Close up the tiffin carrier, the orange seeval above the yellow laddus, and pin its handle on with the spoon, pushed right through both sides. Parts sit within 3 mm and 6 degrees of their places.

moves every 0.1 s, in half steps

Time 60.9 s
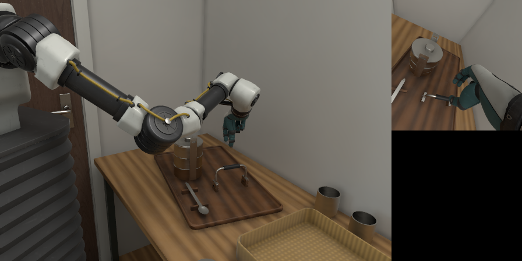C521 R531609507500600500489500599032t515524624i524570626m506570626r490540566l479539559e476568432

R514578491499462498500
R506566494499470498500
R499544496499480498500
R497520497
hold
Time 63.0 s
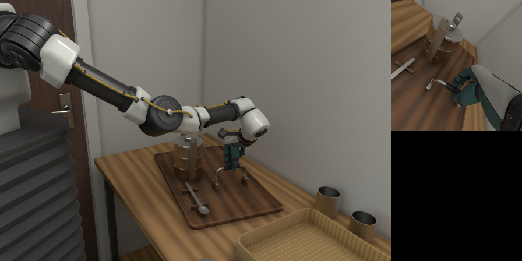C521 R534631506500600500467500594013t515532625i524560626m506560626r490540566l479539559e475565449

Rt501511496i499494498m500495497r500500498l500500499
Rt502519493i498491496m500492495r500500497l500500497
Rt502521492i498490496m499490495
Rt502521493i498489496r500500497l501500497
Rt502520493m499490496r500500497
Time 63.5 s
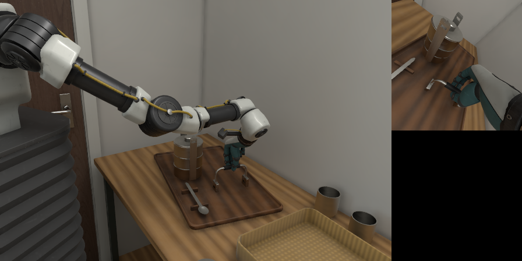C521 R534631506500600500467500594010t515533624i524559625m506559625r490540563l479539556e475565449

Rl500500498
Rr500500497l500500498
hold
Rr500501497l500501498
hold
R495494497
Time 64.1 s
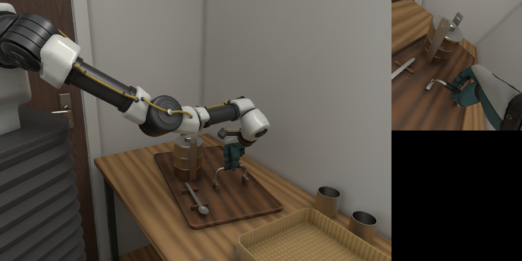C521 R534631506500600500467500594010t515533624i524558626m506559625r491541558l479540552e475565449

Rr499501499l500501499
R492494496
hold
R495494497r500501499l500501499
hold
hold
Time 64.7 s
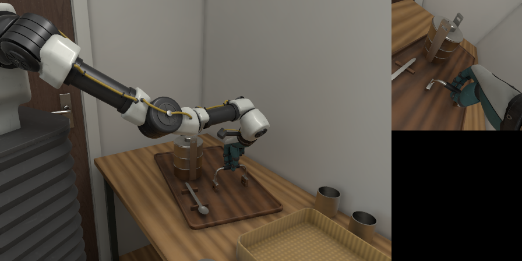C521 R534631505500600500467500594010t515533624i524558626m506559625r490542556l478542551e475566448

R497476499500502500500
R497456499500506500500
R497430499499518498500
R495410497499530498500
R494390500502536499500
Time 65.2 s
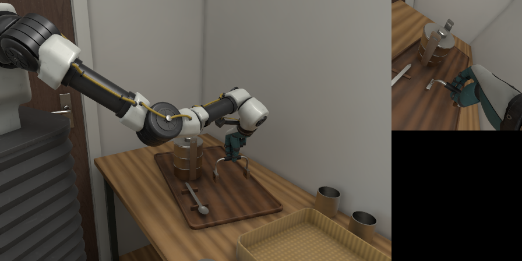C521 R534620505501600500478501597010t515533624i524558626m506559625r490542556l478542551e476568438

R490384501503538501500
R487384506501540502500
R482390510500540500500
R479394513500540500500
R475400514500540500500
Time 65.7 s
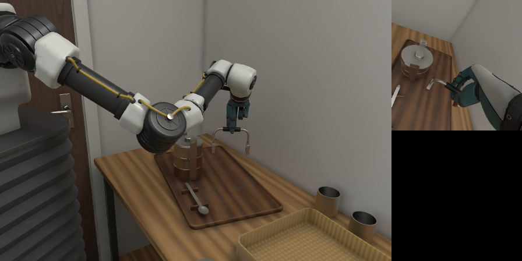C521 R531593507501600500511500599010t515533624i524558626m506559625r490542556l478542551e479564425

R471410515501540502500
R466418519501542502500
R462428520500542500500
R457436524500540500500
R454446527500540500500
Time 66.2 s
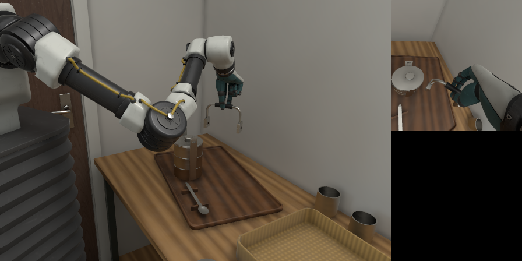C521 R525576510501600500541500591010t515533624i524558626m506559625r490542556l478542551e478565428

R451456530500540500500
R447468533500540500500
R444476534500540500500
R442488535498540501500
R440500536498540501500
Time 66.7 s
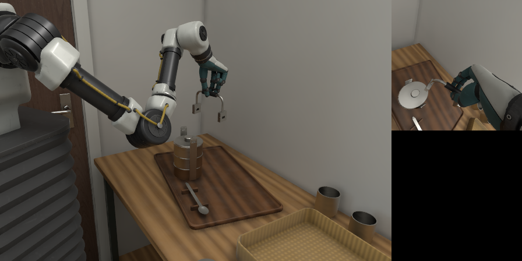C521 R511567519500600501572499570010t515533624i524558626m506559625r490542556l478542551e466576453

R436516537498540501500
R436528537498540501500
R439544534498538501500
R446556529497536499500
R462560518497530499500
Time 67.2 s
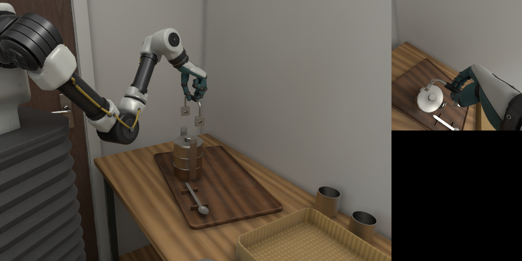C521 R497576527500600500591500542010t515533624i524558626m506559625r490542556l478542551e440584473

R478550511499522498500
R490532503
hold
hold
hold
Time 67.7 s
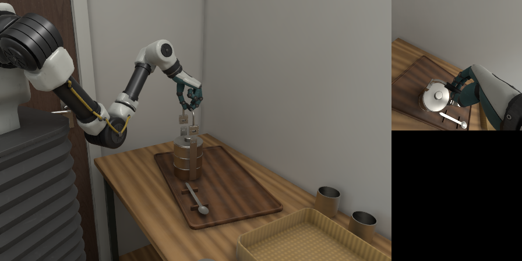C521 R494583528501600500595499533010t515533624i524558626m506559625r490542556l478542551e433586473

hold
hold
hold
R498498501
hold
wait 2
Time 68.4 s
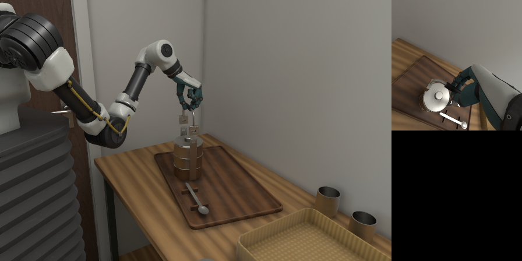C521 R494583529500600500594500533010t515533624i524558626m506559625r490542556l478542551e433586473

R499502498501502502500
R501510497
R499518498501502502500
R497520499
R497524499
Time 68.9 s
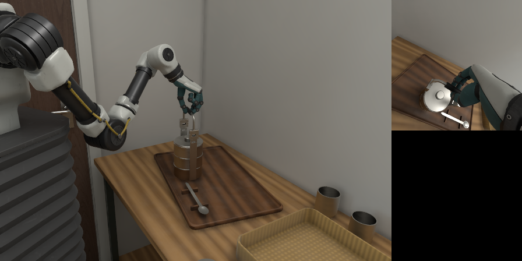C521 R495587529499600500595501532010t515533624i524558626m506559625r490542556l478542551e433587472

R497526499
R497530499
R497528499
R496518499
hold
